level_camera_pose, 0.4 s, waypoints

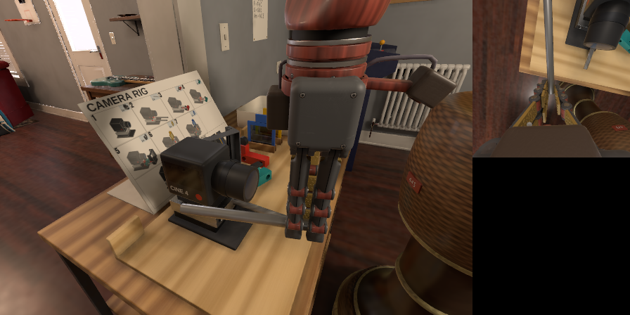R 74 215 209, 1 100 2, 23 -2 97, 13. Camera 394, -3 50 87, 100 6 0
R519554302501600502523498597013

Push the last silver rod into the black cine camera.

R527569307500600500546500589006
